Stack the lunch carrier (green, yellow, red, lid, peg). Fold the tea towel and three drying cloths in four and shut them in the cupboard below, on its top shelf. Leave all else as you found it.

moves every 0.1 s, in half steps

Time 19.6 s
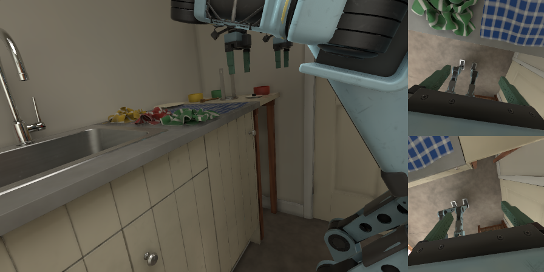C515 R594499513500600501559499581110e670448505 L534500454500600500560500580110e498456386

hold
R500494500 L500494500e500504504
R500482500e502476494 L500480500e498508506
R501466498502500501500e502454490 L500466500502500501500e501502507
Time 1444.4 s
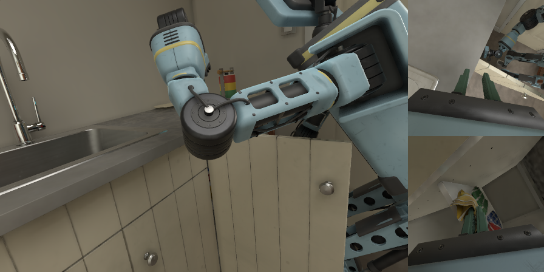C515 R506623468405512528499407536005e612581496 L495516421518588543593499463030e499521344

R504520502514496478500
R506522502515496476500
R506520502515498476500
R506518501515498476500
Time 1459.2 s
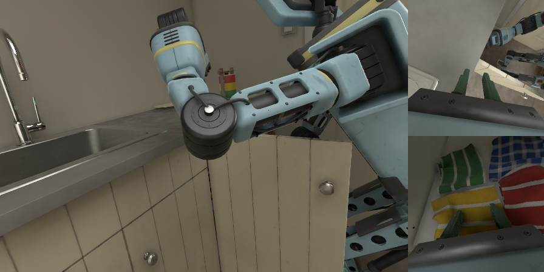C515 R495631488433568531542500591062e607581485 L495516421518588543593499463030e499521344

R502512501
R502510501
hold
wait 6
R502510501499500497490
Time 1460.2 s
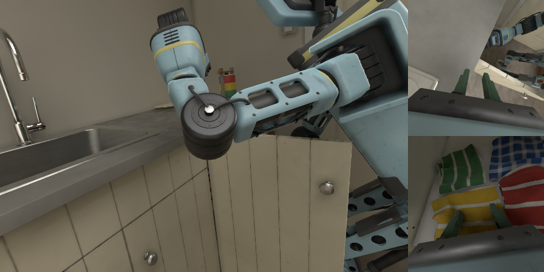C515 R495631488433567531542500591062e607581485 L495516421518588543593499463030e499521344

R502508501499500497490
hold
R502510501500500500503
R502510501500500500496
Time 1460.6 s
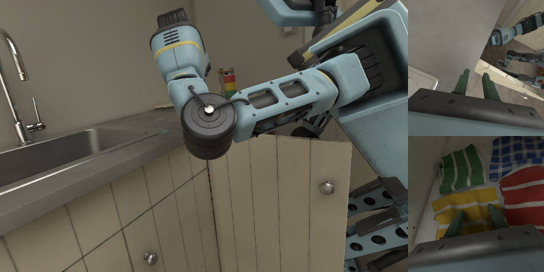C515 R495631488433567531542500591055e607581485 L495516421518588543593499463030e499521344

hold
hold
hold
R504510502499502497492
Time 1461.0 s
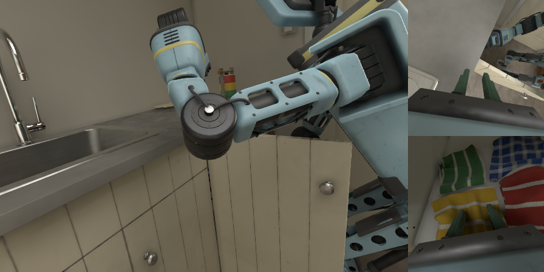C515 R495631488432567531542500591049e607581485 L495516421518588543593499463030e499521344

hold
R502510501499500497494
hold
R504510502499500497493
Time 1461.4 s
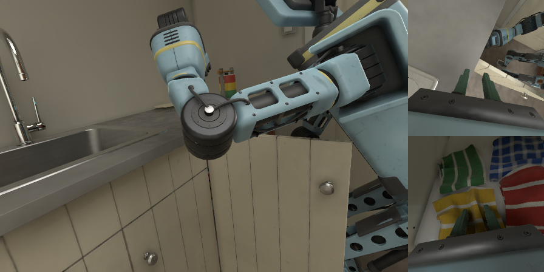C515 R495631488432567531542500591036e607581485 L495516421518588543593499463030e499521344

hold
R504510502499500497493
hold
R504510502499502497493
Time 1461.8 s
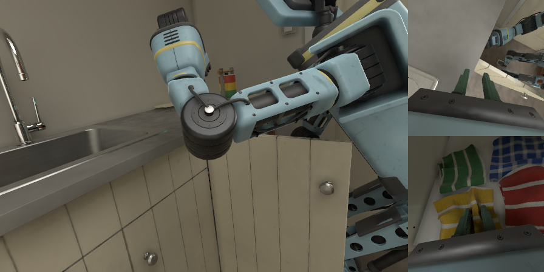C515 R495631488432567531542500591024e607581485 L495516421518588543593499463030e499521344

hold
R502510501499500497492
hold
R502510501499500497494
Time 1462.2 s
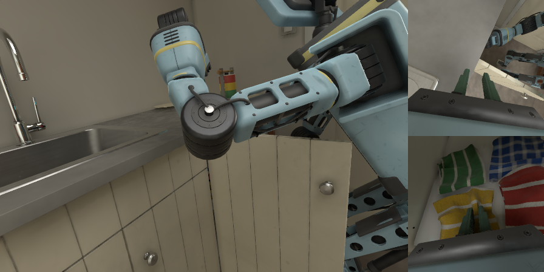C515 R495631488433567531542500591013e607581485 L495516421518588543593499463030e499521344

hold
R503510499499500497494
R502510501499500497494
R502510501498500499494
hold
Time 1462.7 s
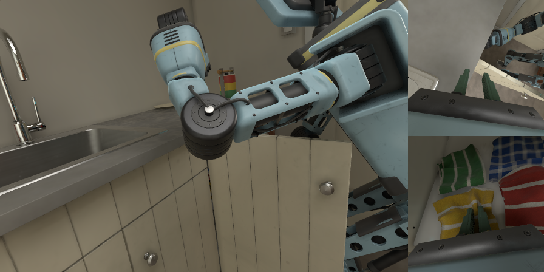C515 R495631489433567531542500591011e607581485 L495516421518588543593499463030e499521344

hold
hold
R502502501
R503504499
R501498498501500498500
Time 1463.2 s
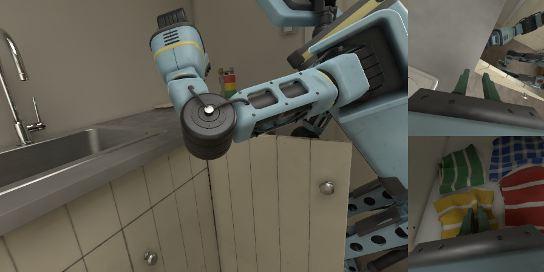C515 R495631488433567531542500591011e607581485 L495516421518588543593499463030e499521344

R501490498
R501482498
R500478500
R498478499
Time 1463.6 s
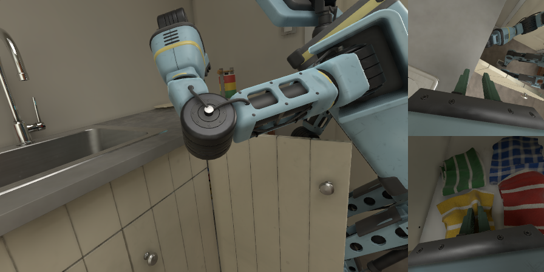C515 R495627488433568531542500591011e607581485 L495516421518588543593499463030e499521344

R499478497
R499476497500502500500
R497476497
R493472495497504503500
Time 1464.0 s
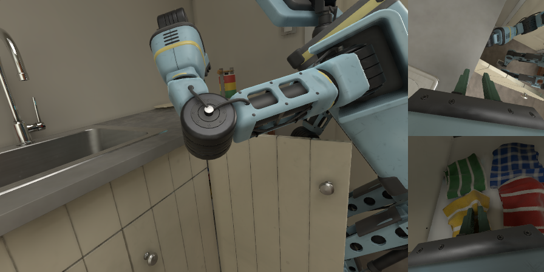C515 R495622487434568531543500590011e607581485 L495516421518588543593499463030e499521344

R492470494494504504500
R492470492492504503500
R492470492492506503500
R492470492491506505500
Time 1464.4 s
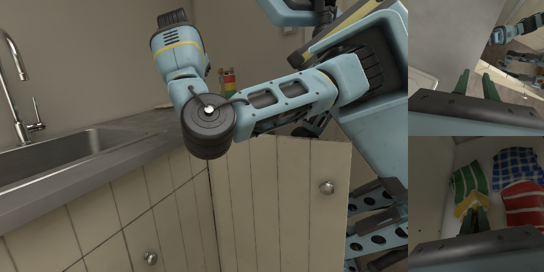C515 R493615486433568530546507588011e606581484 L495516421518588543593499463030e499521344

R490470493491506505500
R491470492492506503500
R491470492492506503500e490494498
R492474494494504504500
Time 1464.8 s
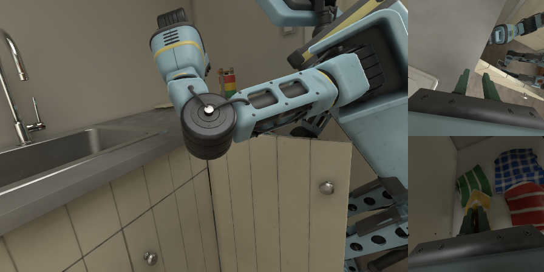C515 R491608484432567529550513586011e604580482 L495516421518588543593499463030e499521344

R493476495494504504500
R495484496495504502500
R497490497497502501500
hold
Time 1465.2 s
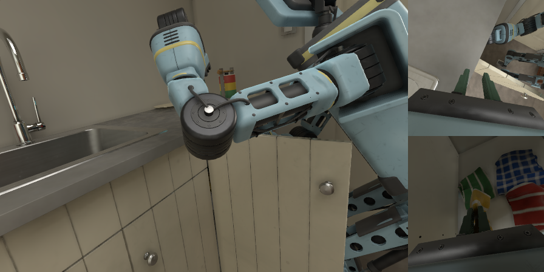C515 R490605483431567528551517584011e603579482 L495516421518588543593499463030e499521344

hold
hold
hold
hold
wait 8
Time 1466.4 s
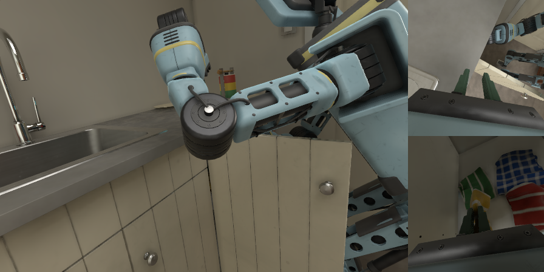C515 R490605483431567528551517584011e603579482 L495516421518588543593499463030e499521344

R498500499497500501500
R495500496494500504500
R489502491489500506500
R484504487483500508500
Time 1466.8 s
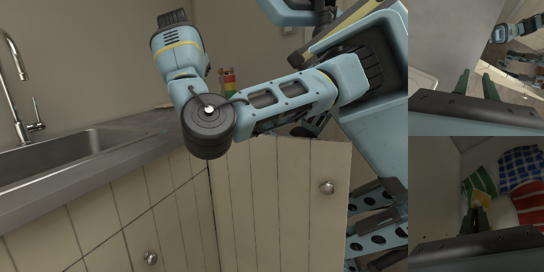C515 R488606482429567524550523583011e603579481 L495516421518588543593499463030e499521344

R480502485479500513500
R478502484477500514500
R480504485477500512500
R483506488480500511500
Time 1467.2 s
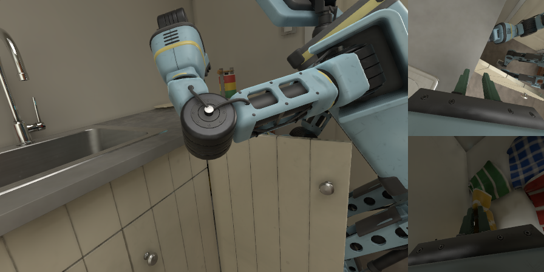C515 R484606479423563513548541578011e603579480 L495516421518588543593499463030e499521344

R490508493486500507500
R498512499494500504500
R503514503
R505516509
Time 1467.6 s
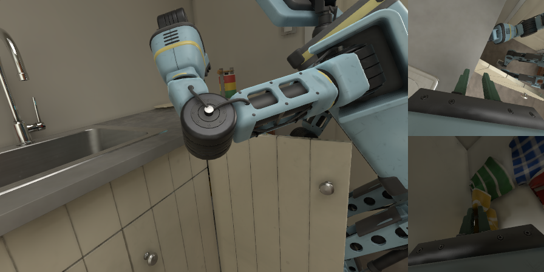C515 R483609479421561511546546576011e603580480 L495516421518588543593499463030e499521344

R507516509
R507518509
R510518513503500497500
R513518514506500496500
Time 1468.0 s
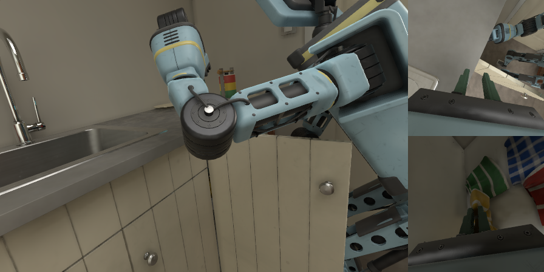C515 R485613481422562512547544577011e605580481 L495516421518588543593499463030e499521344

R515518515506500496500
R516518518508500497500
R516516520509500495500e509504515
R516516518509500493500e507502514
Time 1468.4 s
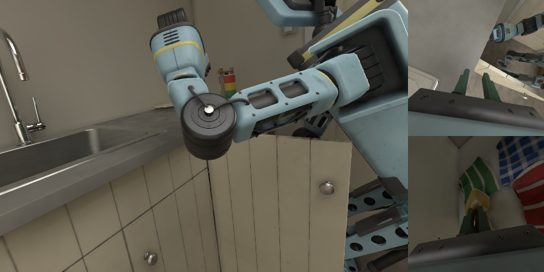C515 R489617485424564515548538579011e607582483 L495516421518588543593499463030e499521344

R514516517514500493500e505502509
R514518517517500492500
R516518518517500490500
R516518518517500490500
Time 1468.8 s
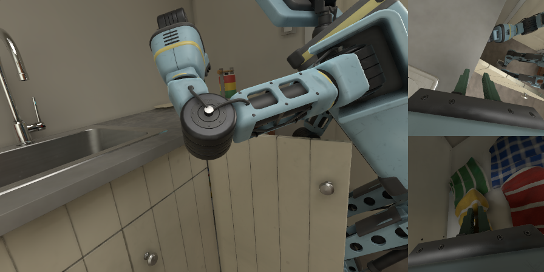C515 R492620488428566522550527583011e608582484 L495516421518588543593499463030e499521344

R514516517517500490500
R512514514515500491500
R507508509509500493500
R505504504505500498500
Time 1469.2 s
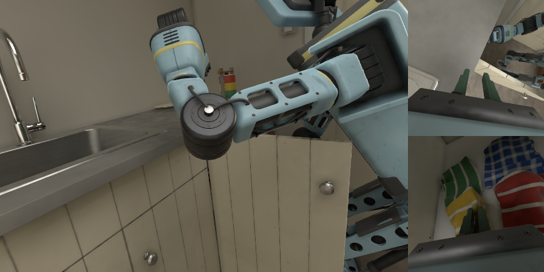C515 R494623492432567530551514585011e608582485 L495516421518588543593499463030e499521344

R502502501503500499500
hold
hold
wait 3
R500498500503500499500
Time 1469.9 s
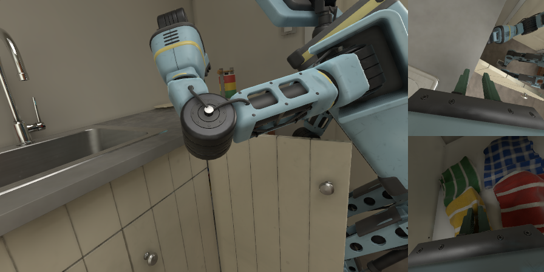C515 R495623492433567530551513585011e608582484 L495516421518588543593499463030e499521344

R501498503505500498500
R501494503511500494500
R503490503517500490500
R503486503523500488500
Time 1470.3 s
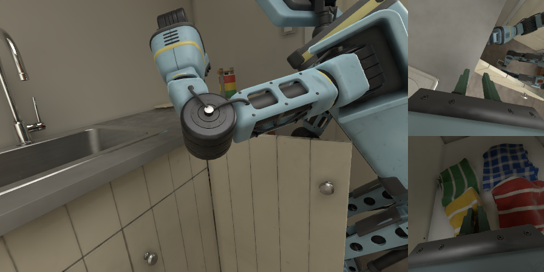C515 R495621492436568537551501586011e607581484 L495516421518588543593499463030e499521344

R502488505526500485500
R502486505526500485500
R502484505526500485500
R502486505523500486500
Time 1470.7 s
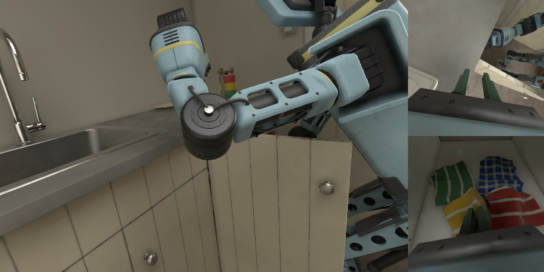C515 R496618493444566550550479584010e603579482 L495516421518588543593499463030e499521344

R501486503520500489500
R501492503514500493500
R502496501508500497500
hold
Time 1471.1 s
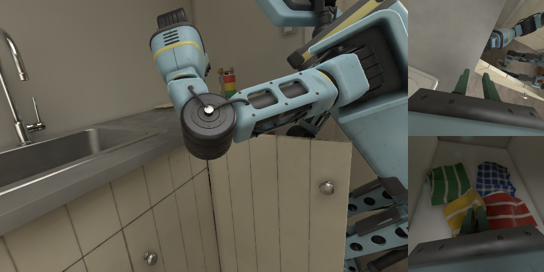C515 R496617494447563556549469582010e600578481 L495516421518588543593499463030e499521344

hold
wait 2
R500502500501500498500
R500506500
R499510497
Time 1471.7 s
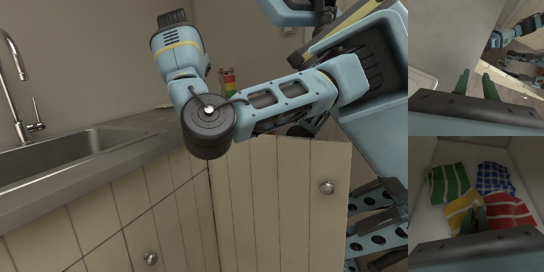C515 R496617494447564556549468581010e600578481 L495516421518588543593499463030e499521344

R498514495
R498518495
R498520495499500502500
R498520495
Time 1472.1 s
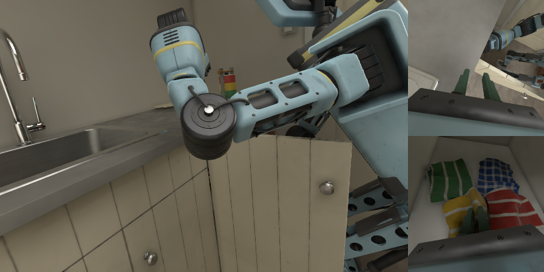C515 R495621492447563556549469581010e599577480 L495516421518588543593499463030e499521344

R499522493495500502500
R495522491490500504500
R495522491486500507500
R496520490483500510500e508504508
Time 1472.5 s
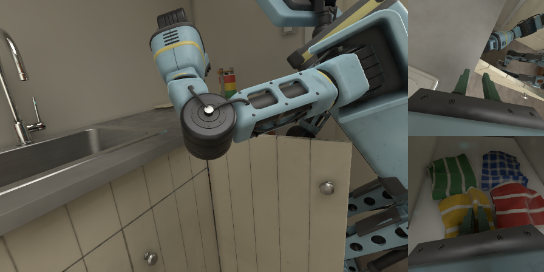C515 R494626491444565551550477584010e599577479 L495516421518588543593499463030e499521344

R498520490480500511500
R497518492483500510500
R498514495483500510500
R500512496483500508500
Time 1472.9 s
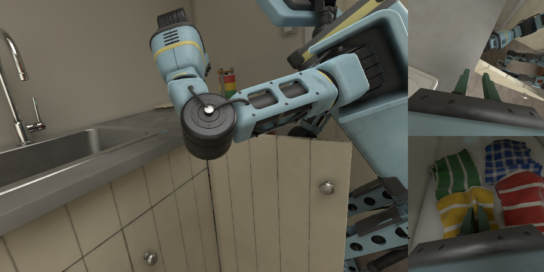C515 R494629489439567542552493585010e602579480 L495516421518588543593499463030e499521344

R499508497486500507500
R499508497491500505500
hold
R502506501498500499500
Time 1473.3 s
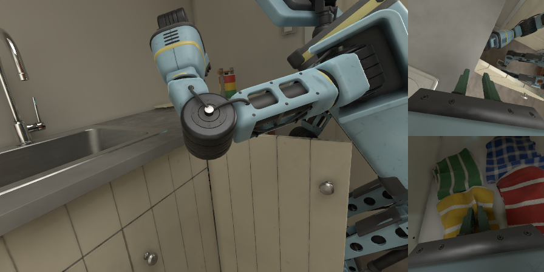C515 R493630489437567539552499586011e603580481 L495516421518588543593499463030e499521344

hold
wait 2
R502504501501500498500
R502500501503500497500
R503492503509500495500
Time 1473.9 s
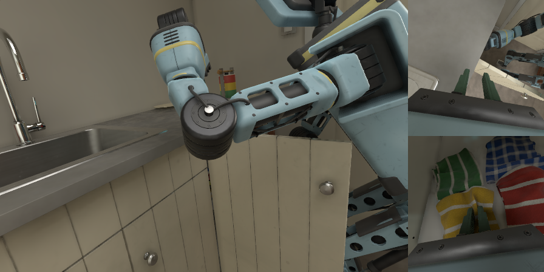C515 R494630489437567539551498586011e603580481 L495516421518588543593499463030e499521344

R502482505512500492500
R499472506517500490500
R499470506517500490500
R501470507517500490500
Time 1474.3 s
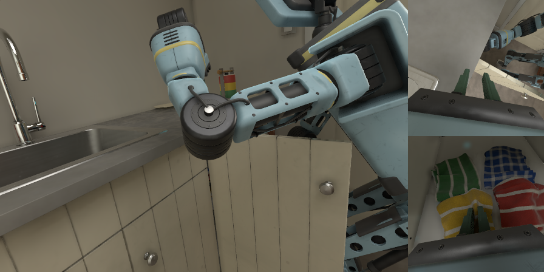C515 R494625490442567546551486585010e601579480 L495516421518588543593499463030e499521344

R501470507519500491500
R504472506519500491500
R505474509520500489500
R509480515518500488500
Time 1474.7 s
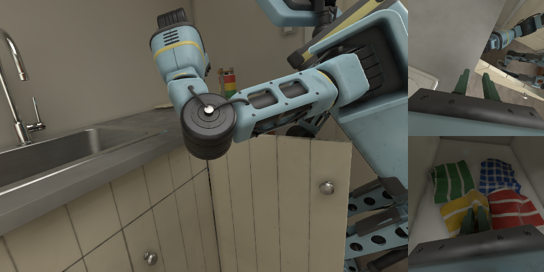C515 R495619492446564556549470582010e599577480 L495516421518588543593499463030e499521344

R512488518517500490500
R515494522519500491500
R515496522519500491500
R516498520517500490500
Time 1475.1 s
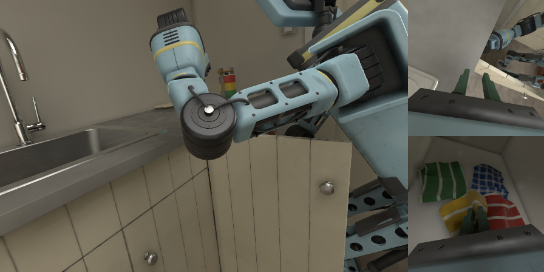C515 R498617496451559564546455577010e599577481 L495516421518588543593499463030e499521344

R513500516515500491500
R509506510509500495500
R505514504505500498500
R501518498
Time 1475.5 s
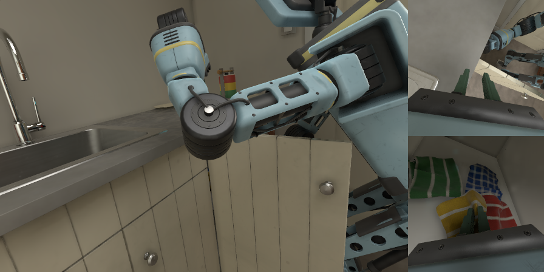C515 R500618499454556569544447573010e599577481 L495516421518588543593499463030e499521344

R496518494
R491518490495500502500
R488518486492500503500
R488516486492500503500
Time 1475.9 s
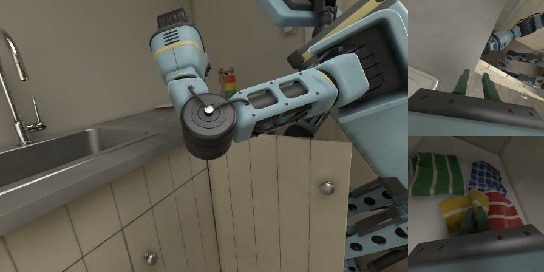C515 R498622497453557567544449574010e597576479 L495516421518588543593499463030e499521344

R488514486494500504500
R491510490495500502500
R496504494
hold
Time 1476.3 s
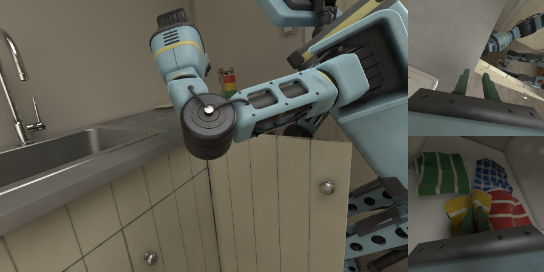C515 R496624494452559565545453576010e596575478 L495516421518588543593499463030e499521344

hold
R500502500
hold
hold
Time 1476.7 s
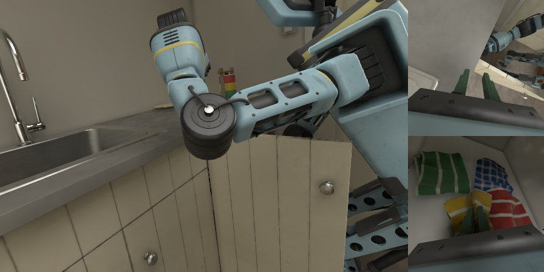C515 R496625494452559565545452576010e596575477 L495516421518588543593499463030e499521344

R500496500499500502500e499498508
R500494500497500503500
R499488502490500504500
R500484500484502506500
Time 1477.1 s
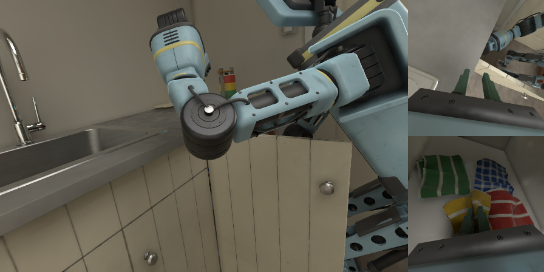C515 R496622494451561562546458578010e596575479 L495516421518588543593499463030e499521344

R500476500482502507500
R500474500481500509500
R500474500478500510500
R500474500478502510500
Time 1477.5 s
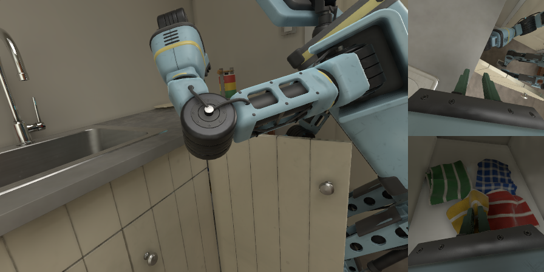C515 R496617494447566553549474583010e601578482 L495516421518588543593499463030e499521344

R499476502480502507500
R500482500481502503500
R499492502486502498500
R501504503488502493500
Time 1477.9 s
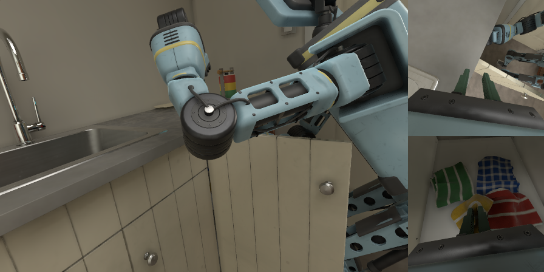C515 R496614495447572545551485585010e602578484 L495516421518588543593499463030e499521344

R501510503489502489500
R501512503492502488500
R499508502495502491500
R500504500
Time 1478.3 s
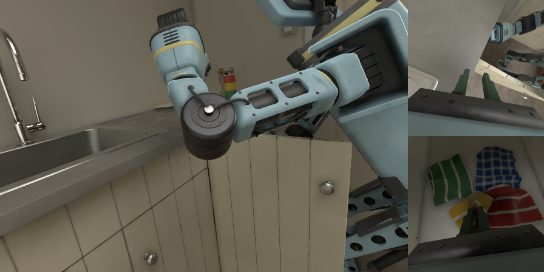C515 R496616495453578542551486585010e599577483 L495516421518588543593499463030e499521344

R502502501499500497500
hold
hold
hold
R499498497499500502500
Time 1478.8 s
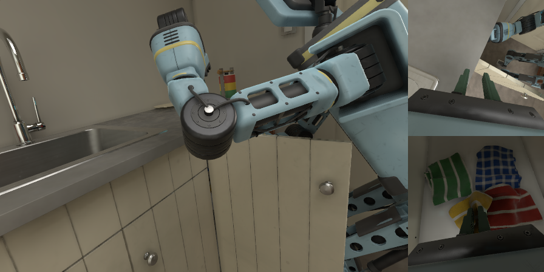C515 R497616495453578541551485585010e599577483 L495516421518588543593499463030e499521344

R500496496498500504500
R499490491499500508500
R500484485497500512500
R498482480496500516500
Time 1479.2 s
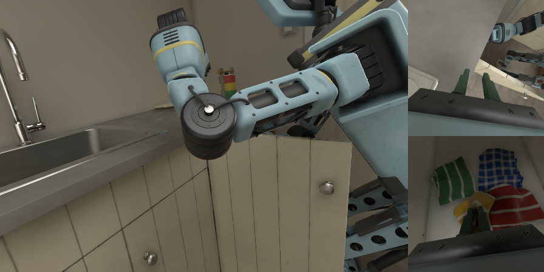C515 R497614492448576540552491585010e601578483 L495516421518588543593499463030e499521344

R498482480496500516500
R499480478496500516500
R498480475496500516500
R499484471494498515500
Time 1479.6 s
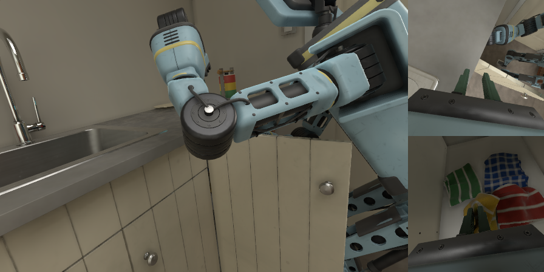C515 R496609487439570537552500585010e604580481 L495516421518588543593499463030e499521344

R500486470492500514500e513508495
R501488468491500511500
R499488467489500511500
R499488467489500511500
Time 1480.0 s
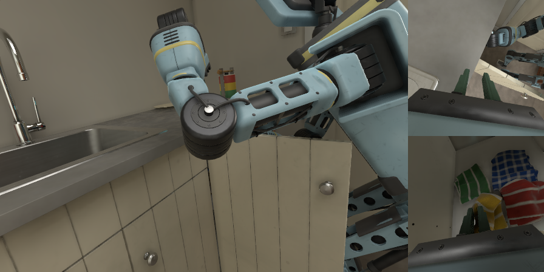C515 R496607481434568533552509585010e607582479 L495516421518588543593499463030e499521344

R499488467491500511500
R500488470492500509500
R500492474492502508500
R499494482495500507500
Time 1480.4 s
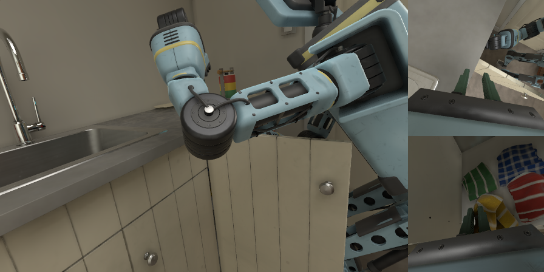C515 R496605474429565528551519584010e609583475 L495516421518588543593499463030e499521344

R500496489
hold
hold
hold
